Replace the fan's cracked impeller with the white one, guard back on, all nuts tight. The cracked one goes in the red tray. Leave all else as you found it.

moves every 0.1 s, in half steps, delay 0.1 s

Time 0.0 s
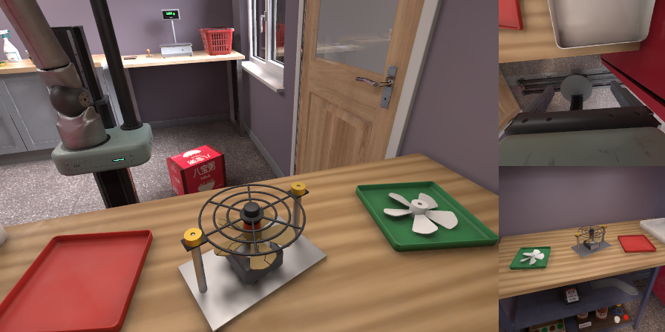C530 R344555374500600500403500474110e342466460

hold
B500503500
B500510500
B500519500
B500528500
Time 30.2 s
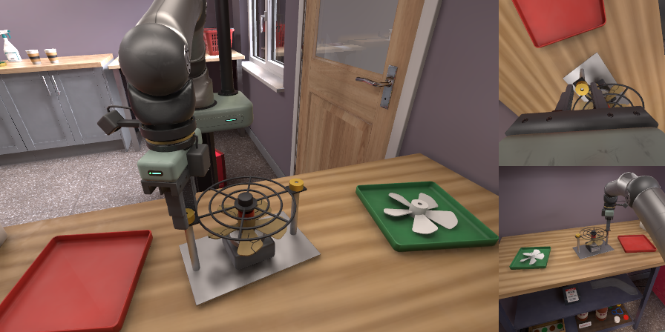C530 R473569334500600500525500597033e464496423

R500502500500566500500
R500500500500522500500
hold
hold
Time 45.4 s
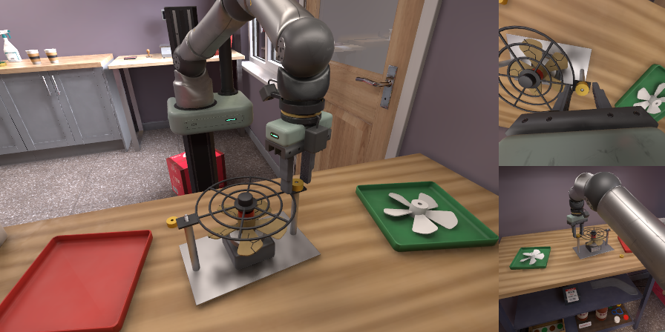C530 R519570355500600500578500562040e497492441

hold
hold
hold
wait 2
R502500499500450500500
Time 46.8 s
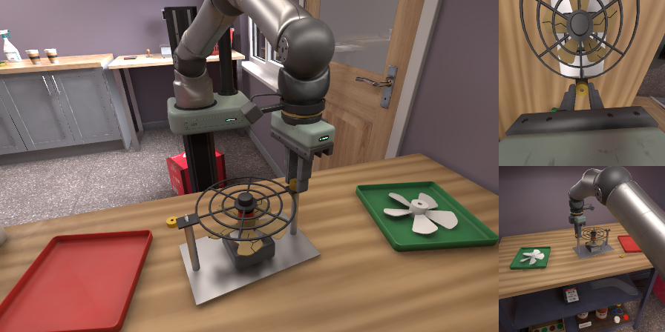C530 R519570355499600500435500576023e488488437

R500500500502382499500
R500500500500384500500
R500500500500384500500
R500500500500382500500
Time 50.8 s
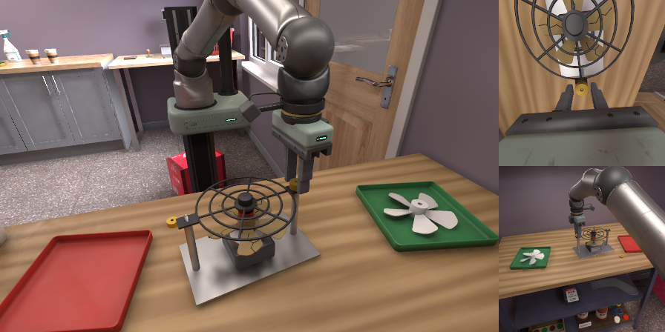C530 R519569355500600500471500596033e490489438

R500500500500608500467
R500502500500568500500
hold
hold
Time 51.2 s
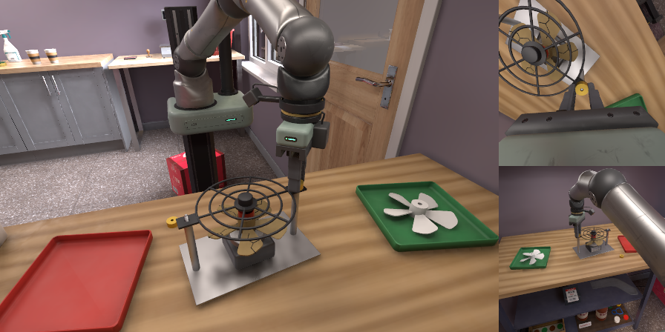C530 R519569355500600500543500590023e494490440

hold
hold
R500502500500450500500
R500502500500400500500
R500502500500384500500
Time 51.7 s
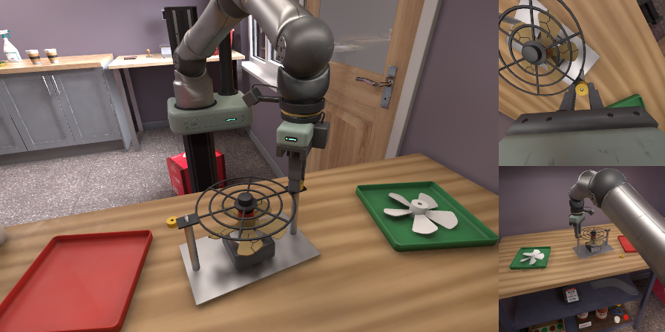C530 R519569355500600500529500596023e493490439

R500502500500384500500
R500502500500384500500
R500502500500382500500
R500502500500382500500
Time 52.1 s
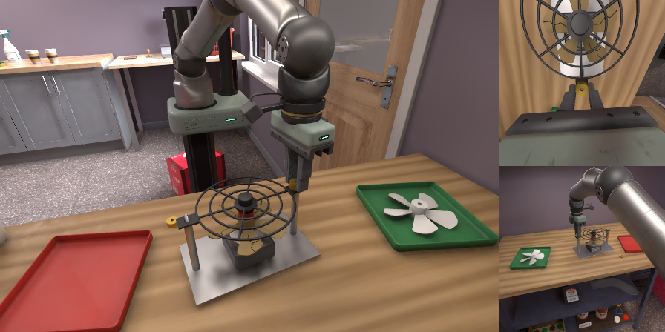C530 R519569355500600500444500583023e488488437

R500502500500384500500
R500502500500384500500
R500502500502384499500
R500502500502382499500
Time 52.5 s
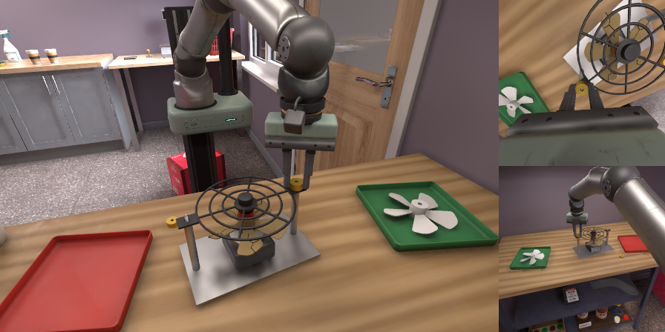C530 R519569355500600500400500497023e483487435

R500502500500382500500
R500502500500384500500
R500502500500384500500
R500500500500382500500
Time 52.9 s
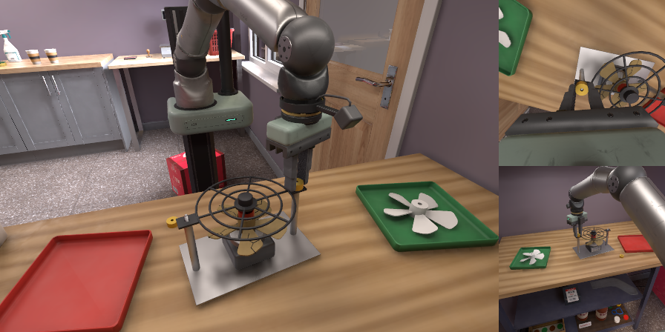C530 R519569355500600500431500427023e479487433

R500500500500382500500
R500502500500382500500
R500502500500384500500
R500502500500384500500
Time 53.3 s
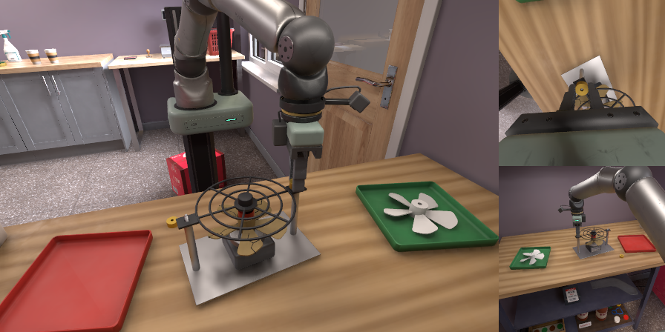C530 R519569355500600500526500403023e473488430

R500500500500384500500
R500500500500382500500
R500500500500392500510
R500500500500432500500
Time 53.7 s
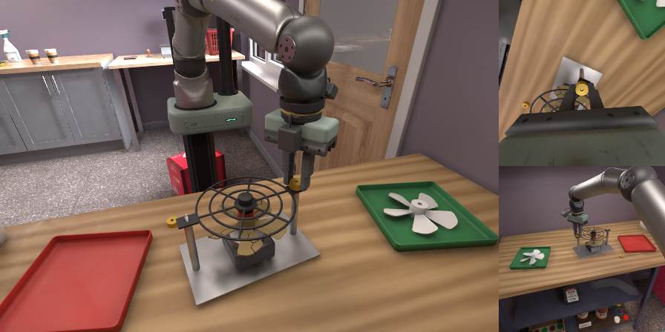C530 R519569355500600500586500449023e470489428

hold
hold
R500502500500508500500
R500500500500550500500
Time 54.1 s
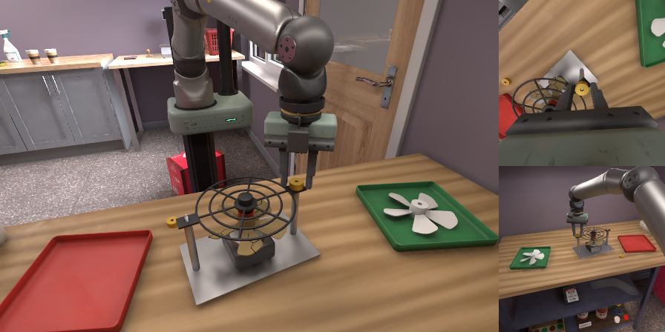C530 R519569355500600500597500477033e468490428

R500500500500594500500
R500500500500614500500
R500500500500616500500
R500498500500616500500
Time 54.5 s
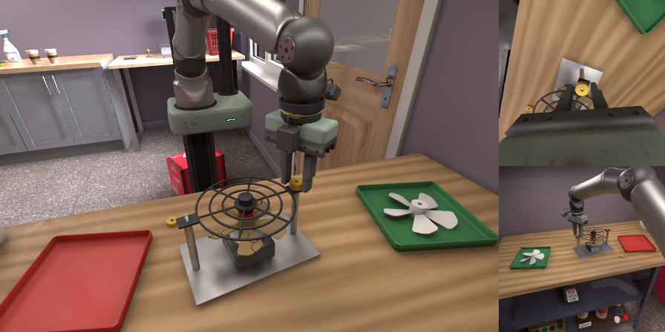C530 R519569355500600500568500426033e471489429

R500498500500618500500
R500500500500618500500
R500502500500616500500
R500500500500616500500
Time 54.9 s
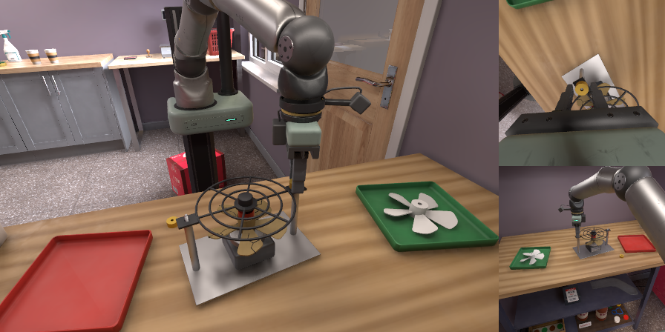C530 R519569355500600500484500401033e476487432

R500500500500616500500
R501500502500616500500
R500500500500618500500
R500500500500616500500
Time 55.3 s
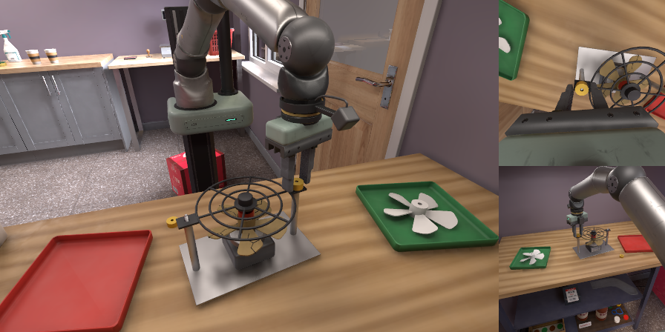C530 R519569355500600500413500450033e481487434

R500500500500616500500
R500500500500618500500
R500500500500616500500
R500502500500616500500
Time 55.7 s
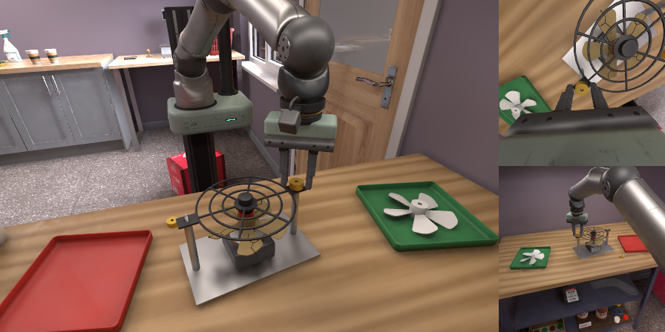C530 R519569355500600500407500537033e485488436

R500502500500618500500
R500500500500616500500
R500500500500616500500e526508512
R500500500500616500500
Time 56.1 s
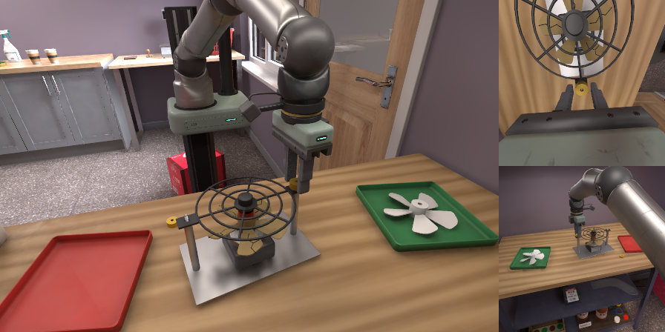C530 R519569355500600500471500596033e490489438

R500500500500608500467
R500500500500568500500
hold
hold
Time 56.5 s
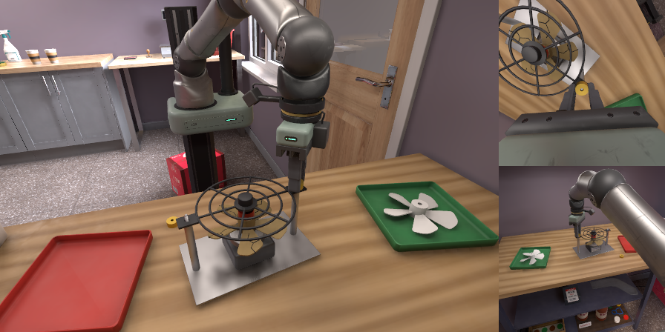C530 R519569355500600500542500591023e494490440

R500500500500500500500
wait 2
R500500500500450500500
R500500500500400500500
R500500500500384500500
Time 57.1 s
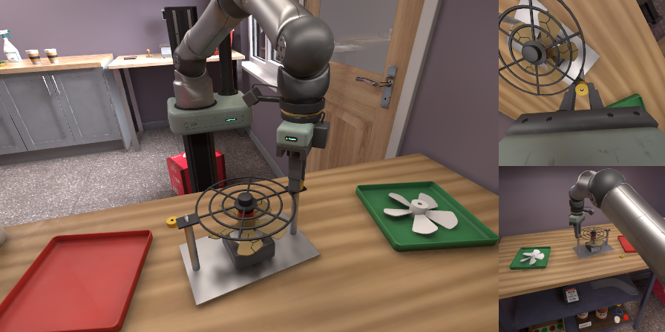C530 R519569355500600500518500598023e492490439

R500500500500384500500
R500500500500384500500
R500500500500384500500
R500500500500384500500
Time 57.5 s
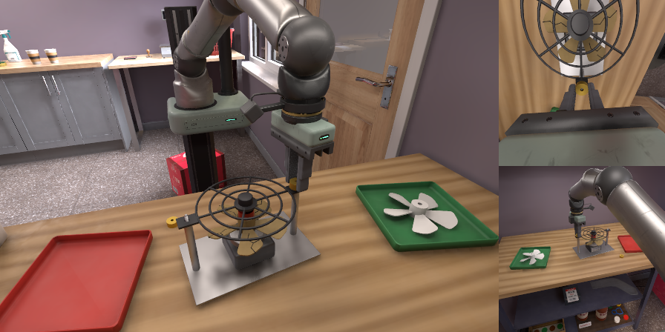C530 R519569355500600500444500583023e489488438

R500500500500384500500
R500500500500382500500
R500500500500382500500
R500500500502384499500
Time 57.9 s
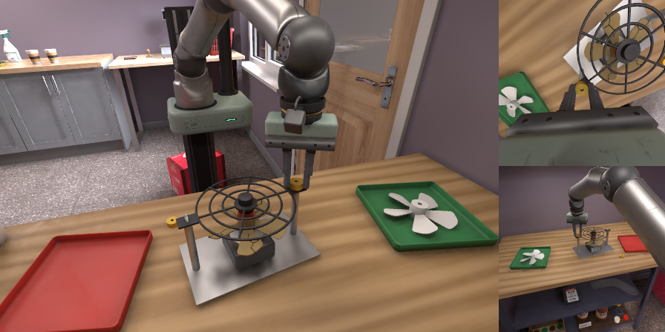C530 R519569355500600500400500497023e483487435

R500500500502384499500
R500500500500382500500
R500500500500382500500
R500500500500384500500
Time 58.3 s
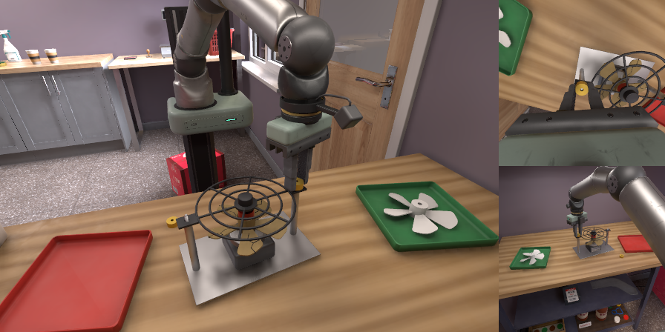C530 R519569355500600500432500427023e479487433

R500500500500384500500
R500500500500382500500
R500500500500382500500
R500500500502384499500
